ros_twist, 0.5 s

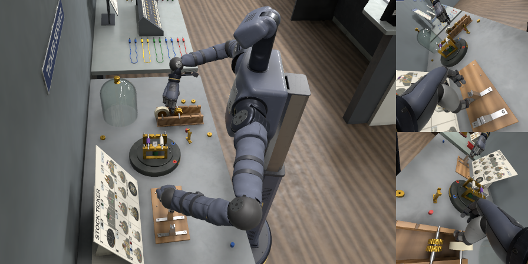R 376 -268 127, 1 0 -100, 8 100 0, 23, tips 15 20 124, 15 73 125, 6 43 74, -10 40 66, -22 39 60. L 320 308 118, 0 0 -100, -24 97 0, 38, tips 15 -21 124, 24 -73 125, 6 -73 125, -10 -40 66, -21 -39 60. Base. Camera 251 1100 1311, -1 -72 -70, -99 -7 8

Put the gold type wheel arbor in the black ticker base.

right_twist: {linear: {x: -0.041, y: -0.104, z: -0.036}, angular: {x: -0.01, y: 0.01, z: 0.57}}
right_gripper: {position: 0.023}
right_thumb: {thumb_x: 0.000, thumb_y: 0.000, thumb_z: 0.000}
right_index: {index_x: 0.000, index_y: 0.000, index_z: 0.000}
right_middle: {middle_x: 0.000, middle_y: 0.000, middle_z: 0.000}
right_ring: {ring_x: 0.000, ring_y: 0.000, ring_z: 0.000}
right_little: {little_x: 0.000, little_y: 0.000, little_z: 0.000}
left_twist: {linear: {x: 0.000, y: 0.000, z: 0.000}, angular: {x: 0.00, y: 0.00, z: 0.00}}
left_gripper: {position: 0.037}
left_thumb: {thumb_x: 0.000, thumb_y: 0.000, thumb_z: 0.000}
left_index: {index_x: 0.000, index_y: 0.000, index_z: 0.000}
left_middle: {middle_x: 0.000, middle_y: 0.000, middle_z: 0.000}
left_ring: {ring_x: 0.000, ring_y: 0.000, ring_z: 0.000}
left_little: {little_x: 0.000, little_y: 0.000, little_z: 0.000}
cmd_vel: {linear: {x: 0.000, y: 0.000}, angular: {z: 0.000}}
